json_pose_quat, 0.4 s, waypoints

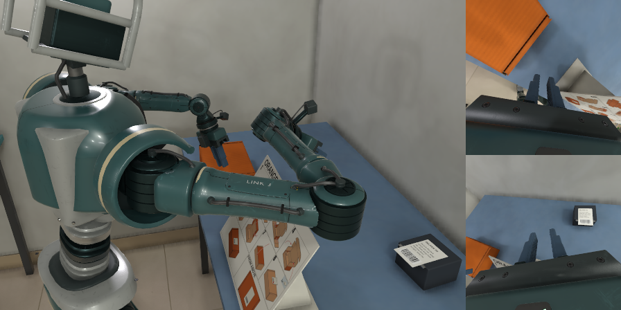R 520 -193 1134, 79 -1 -61, -1 -100 -1, 26. L 513 196 946, 15 -31 -94, -2 -95 31, 16. Base. Camera -241 -825 1649, 54 70 -47, 78 -63 -2
{"right": {"position": [0.520, -0.193, 1.134], "rotation": [0.001, -0.897, 0.009, -0.442], "gripper": 0.026}, "left": {"position": [0.513, 0.196, 0.946], "rotation": [0.156, 0.985, 0.004, 0.078], "gripper": 0.016}, "base": [0.000, 0.000, 0.000]}

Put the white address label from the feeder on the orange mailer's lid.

{"right": {"position": [0.521, -0.193, 1.133], "rotation": [-0.005, -0.898, 0.010, -0.441]}, "left": {"position": [0.513, 0.195, 0.946], "rotation": [0.155, 0.984, 0.003, 0.083]}, "base": [0.002, -0.033, 0.026]}
